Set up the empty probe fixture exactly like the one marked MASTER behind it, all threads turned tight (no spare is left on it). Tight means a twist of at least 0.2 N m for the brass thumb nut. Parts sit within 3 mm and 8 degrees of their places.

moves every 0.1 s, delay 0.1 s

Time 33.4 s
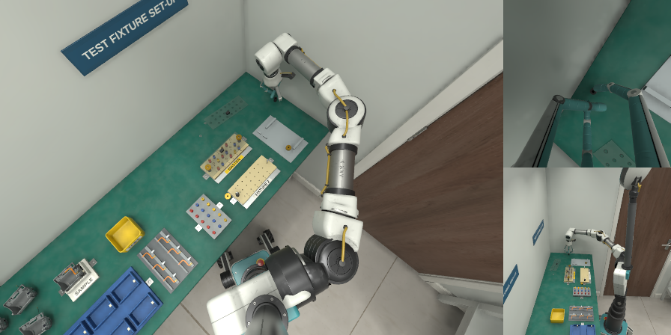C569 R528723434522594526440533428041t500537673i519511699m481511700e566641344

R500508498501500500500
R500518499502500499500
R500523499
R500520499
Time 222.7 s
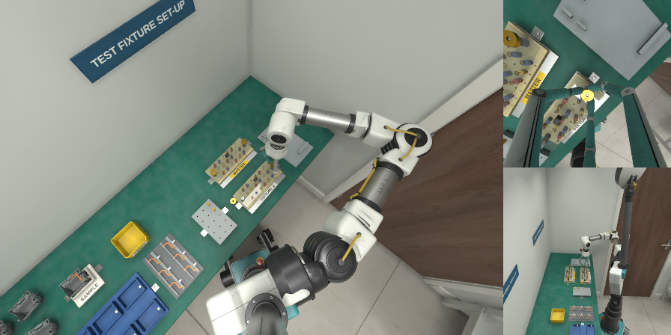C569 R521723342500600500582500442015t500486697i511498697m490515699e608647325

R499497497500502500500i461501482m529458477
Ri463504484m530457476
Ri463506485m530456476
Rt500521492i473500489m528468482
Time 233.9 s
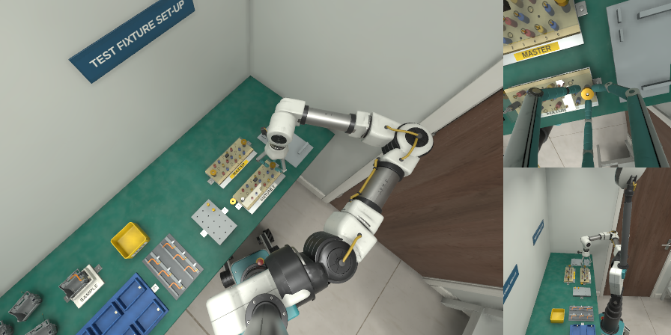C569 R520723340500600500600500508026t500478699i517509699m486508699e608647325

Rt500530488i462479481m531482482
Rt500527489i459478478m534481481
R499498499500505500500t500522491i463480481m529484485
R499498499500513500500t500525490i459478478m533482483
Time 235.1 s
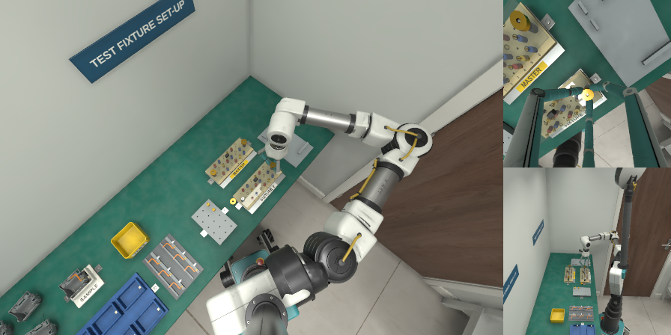C569 R520723341500600499590500456018t500485696i515502698m489512697e608647325

R501497499500522500500t500522492i460495483m526471483
R501497499500514499500t500525490i456495480m528467480
Ri456498481m527465480
R498497497500502500500i460502483m527463480
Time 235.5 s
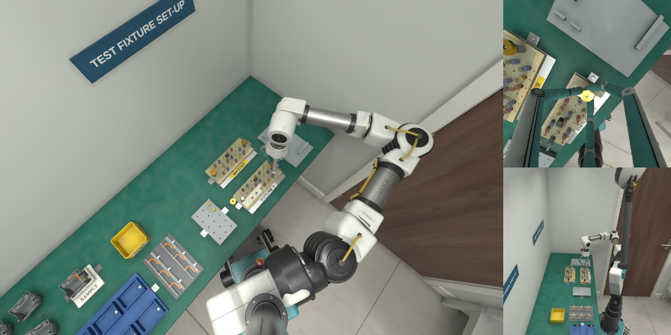C569 R521723342500600499577500436016t500486696i511498696m489514697e608647325

Ri462504484m526462481
Ri462506484m526461480
Rt500518493i472499488m525473485
Rt500506498i491500497m508490497
Rt500499500i501500500m499500500
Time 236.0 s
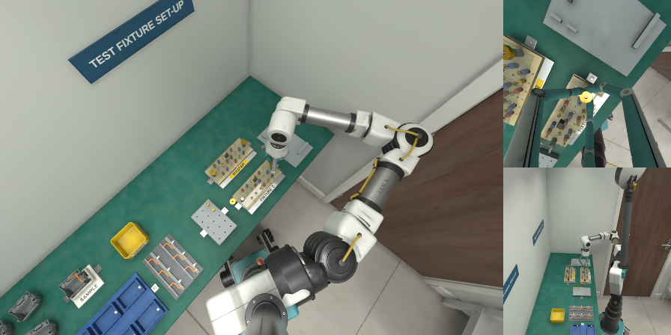C569 R521723342500600499576500435016t500486696i510498696m488514697e607647325

R498497496t500499500i500501500m499500500
Rt500499500i500501500m498500500
Rt500498500i500502500m498500500
Rt500498500i500503499m497501500
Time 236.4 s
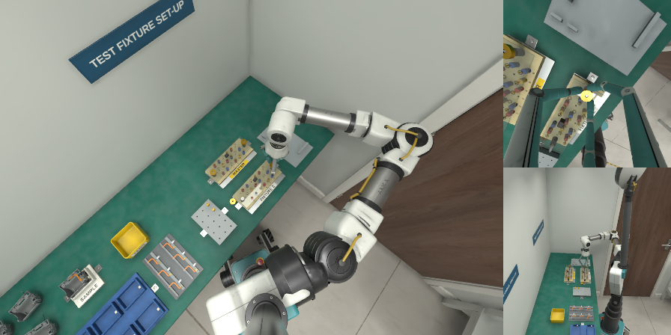C569 R520723342500600499576500435022t500483696i515498697m487516698e607647325

Rt500498500
Rm499500500
Rt500501500i497502499
R499497498t500503500m501499500
R497488496500502499500
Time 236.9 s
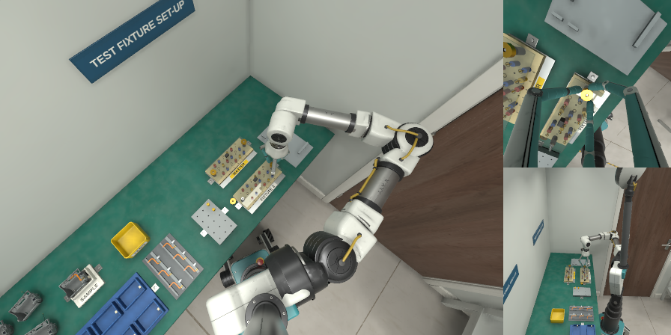C569 R521723341500600499577500436025t500482696i516500697m484516698e608647325

R492478491501506499500i496502500
R477473479502517498500t500502499i495501499
R460477466504529498500t500499500i498501500m499500500e463479523
R447485456505541497500t500495502i507506502m496498501e445474532
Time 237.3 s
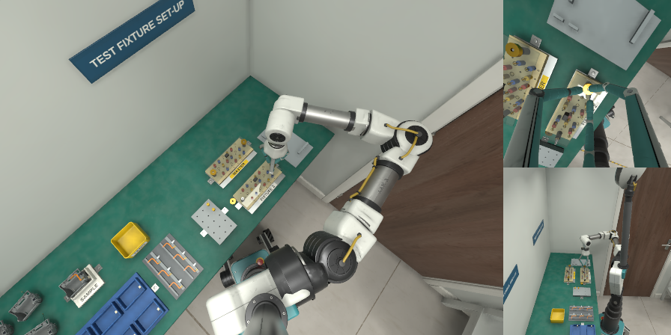C569 R516717338501600501569500428021t500484696i513502696m485516698e601643330

R441492450506548497500t500494503i508508503m495498502e430470534
R441497448507552497500t500494502i507507502m495498501
R441500448508552498500i503505501
R441504448508550499500m498499500
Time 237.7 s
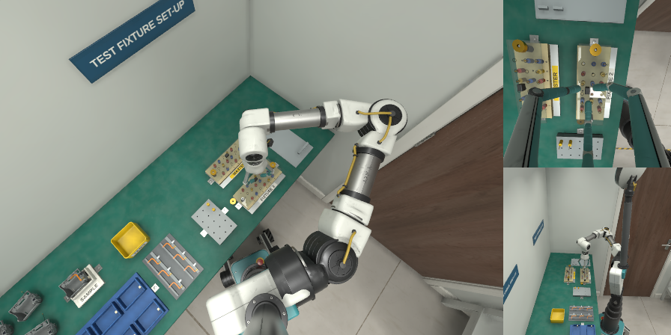C569 R496714320507599507515506401035t500476699i521511699m480513699e574632341

R444510451508546500500e407481511
R457518462506535501500
R473523475504522501500
R488518487502511501500t500499500
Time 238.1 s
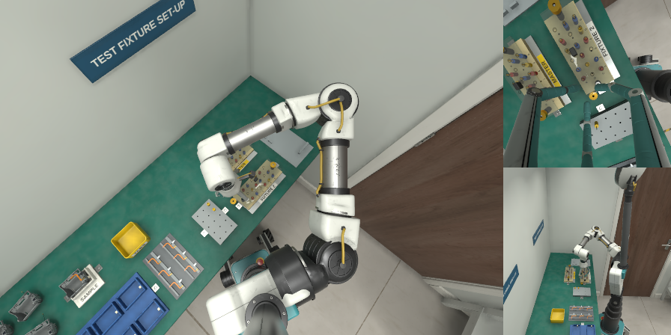C569 R482718308512599511474514405036t500476699i521512699m479513699e547627344

R496510495
hold
hold
hold
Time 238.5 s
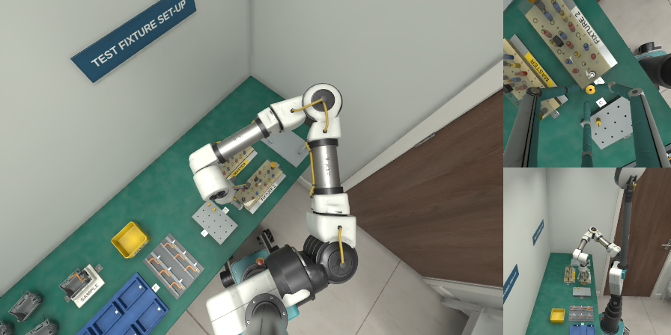C569 R480722306512599511468515407036t500475699i521512699m479513699e544628344

Rt500510501i504502500m496502500
Rt500517496
Rt500521493i503502500
Rt500521492
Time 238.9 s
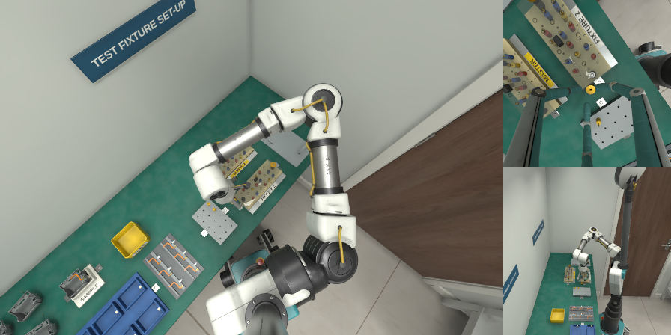C569 R480722306512599511468514406030t500492695i525514699m475514699e544628344

Rt500520491
Rt500519490
Rt500518490
Rt500515492
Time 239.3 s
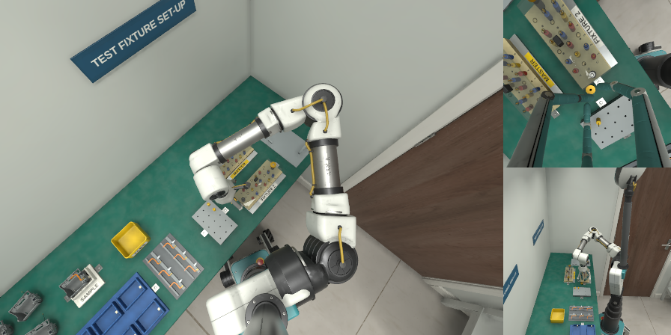C569 R480722306512599511468514406036t500516684i525514699m475515699e544628344

Rt500513493
Rt500512493
Rt500509495
hold
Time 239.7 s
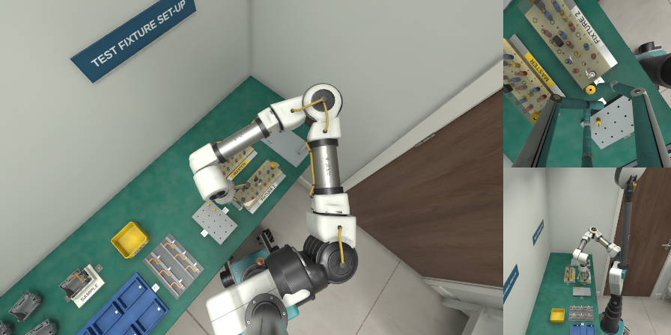C569 R480722306512599511468514406048t500534674i525514699m475515699e544628344

hold
R500513500500500501500
R501525502
R501533503500501501500
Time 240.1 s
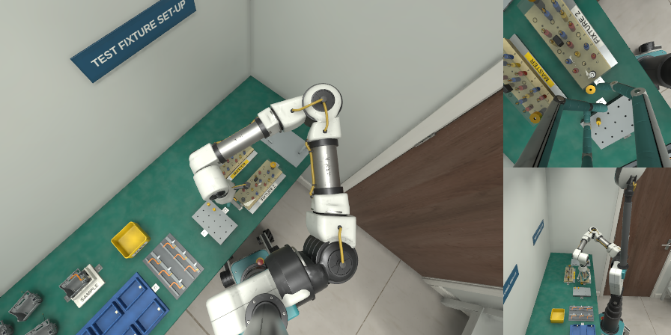C569 R480724307511599511468514406050t500537673i525514699m475515699e544631345

R500530502
R500520500
hold
hold
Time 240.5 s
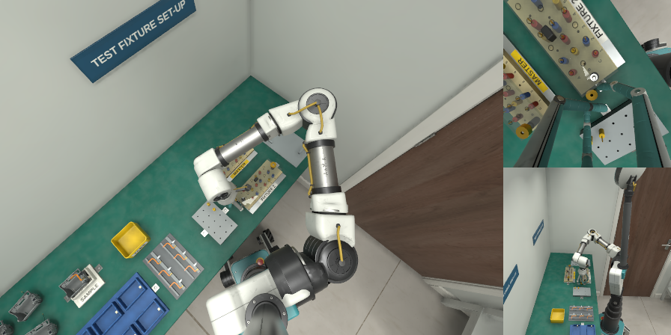C569 R480733307511599511467514407050t500537673i525514699m475515699e543636346

hold
hold
Ri497499501m503498501
hold
Ri497498501m503498501
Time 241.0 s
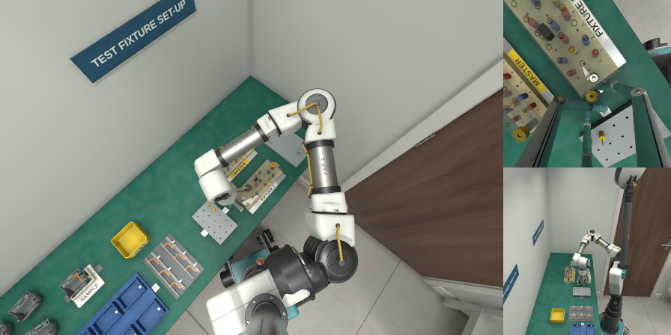C569 R480734307510599511467514407048t500537673i524514700m476514700e543636346

Ri496497500m504498500
Ri496497500m505497500
Ri495497500m505497500
Ri495497499m505497499
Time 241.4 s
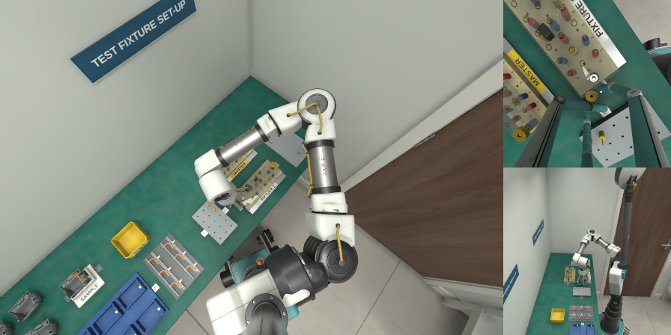C569 R480734307510599511467514407040t500537673i519511700m481511700e543636346

Ri495497499m506497499
Ri494497498m507497498
Ri493498498m508498498
Ri492499498m508499498
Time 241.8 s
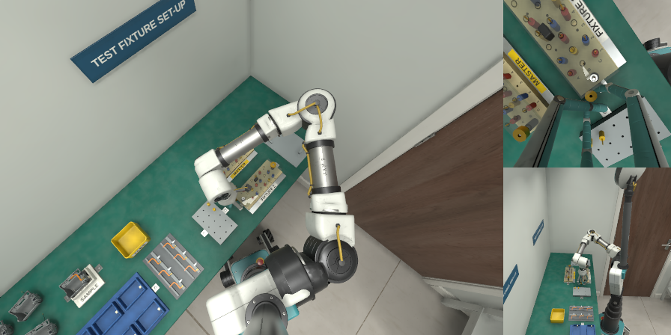C569 R480734307510599511467514407037t500537673i517509700m483509700e543636346

hold
Ri492500498m509500498
hold
R500494498
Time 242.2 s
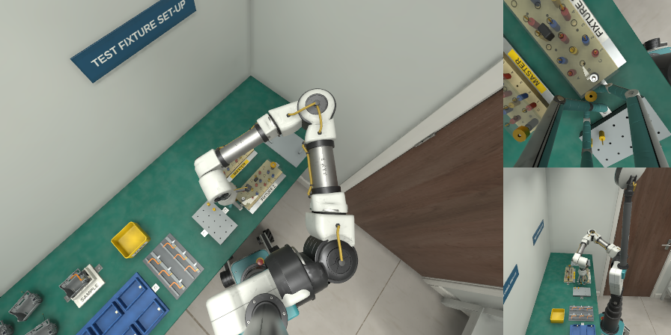C569 R480734307510599511467514407037t500537673i517510700m483509700e543636346

R500484498
R501469499498499502500
R504453500496498504500e535480495
R514447501493498507500
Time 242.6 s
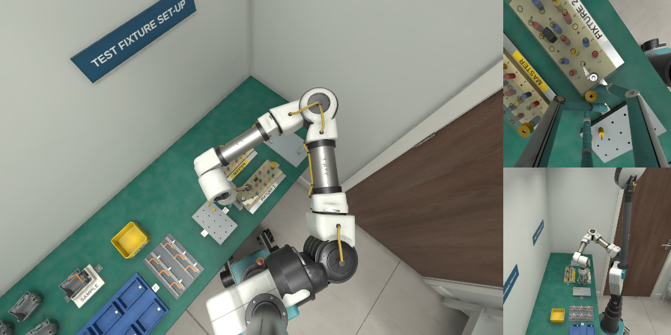C569 R481728307509599510467513406038t500537673i517510700m483509700e548632345

R528451502492498508500
R533471501492498507500
R527496501
R514512499497499502500
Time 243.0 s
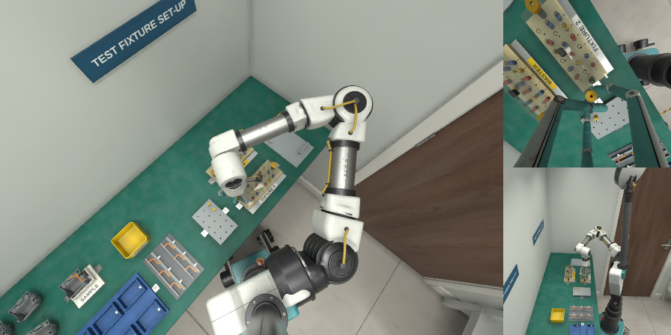C569 R488714308500600502469502405038t500537673i517511700m483510700e570631342

hold
hold
hold
hold
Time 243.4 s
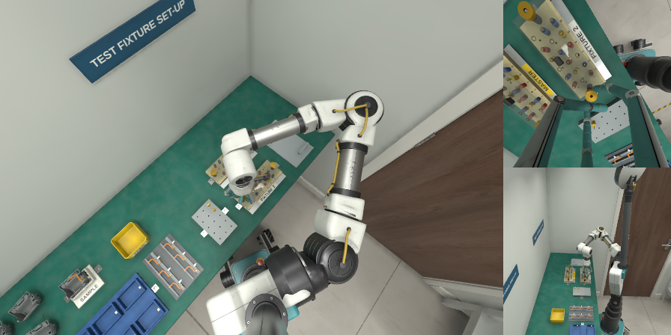C569 R490717307499600500469500405038t500537673i517511700m483510700e571633342

hold
R500502500501500501500
R500504501
R500506501
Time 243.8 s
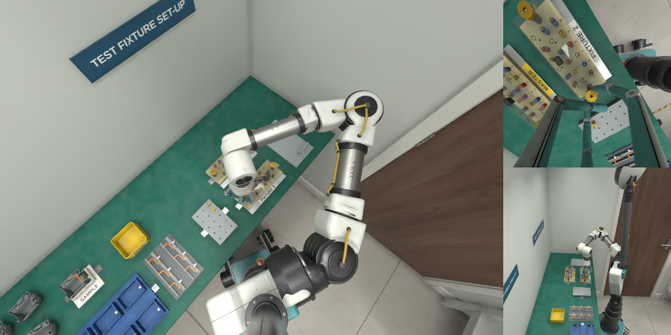C569 R490718308499600500469500405038t500537673i517511700m483510700e572633342

R500506500500500501500
R500507499
R500508499
hold
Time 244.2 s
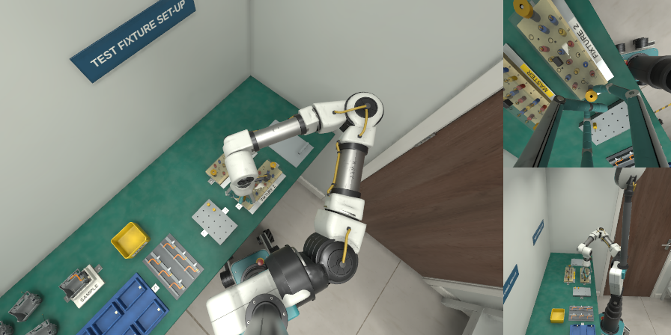C569 R491721308498600500469500405038t500537673i517511700m483510700e572635342

hold
hold
Ri504502500m496502500
Rm497502499
hold
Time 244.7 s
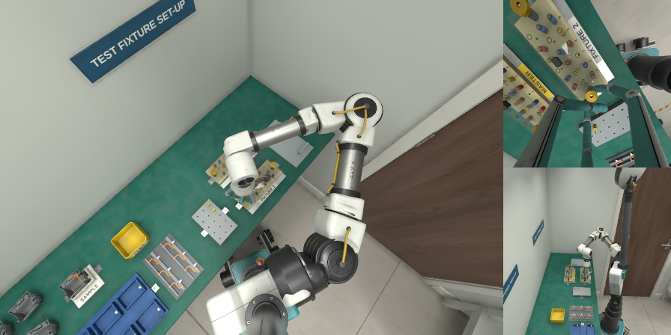C569 R491721308498600500469499405040t500537673i519512700m482510700e572636343

Ri503502500m496502500
Ri502501500
hold
hold
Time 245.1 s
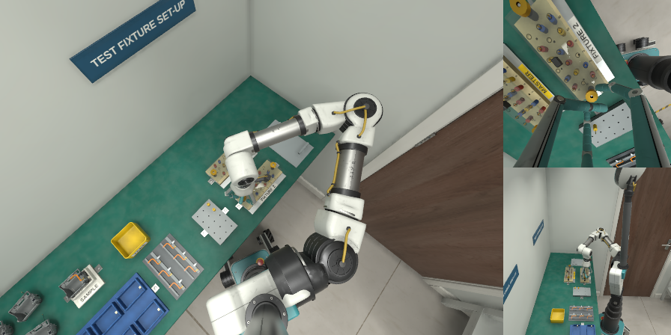C569 R491721308498600500469500405046t500537673i522514700m478513700e572636342

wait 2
R499492498500499500500
R499485498500495500500
R499484498501479500500e504494497
R500488497501463499500e502496498
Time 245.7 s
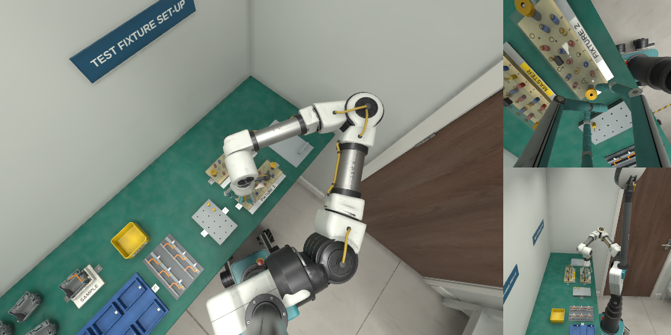C569 R490718308498600500476500403046t500537673i522514700m478513700e572634342

R499492497501451499500
R498494497501447499500
R498495498501446499500
R499496498501446499500
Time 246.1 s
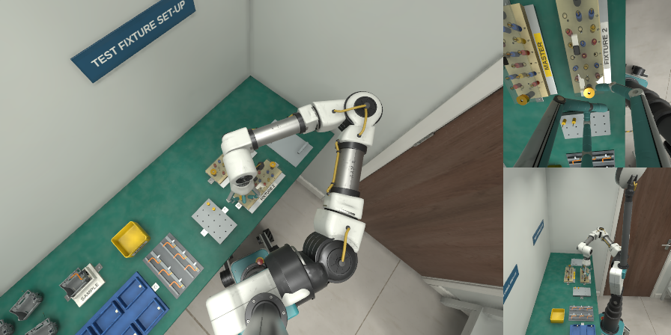C569 R490717308499600500534501406046t500537673i522514700m478513700e571635343

R499495497501446499500e501504501
R499496497500446499500e502504501
R499496496500446499500e501504501
R498496496500446500500e502507501
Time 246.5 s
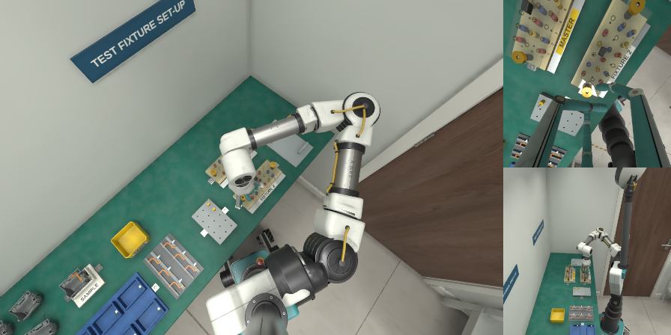C569 R490715307500600500583500444046t500537673i522514700m478513700e570636343

R498496495500446500500e500506501
R498496495500449500500
R499497496500464499500
hold
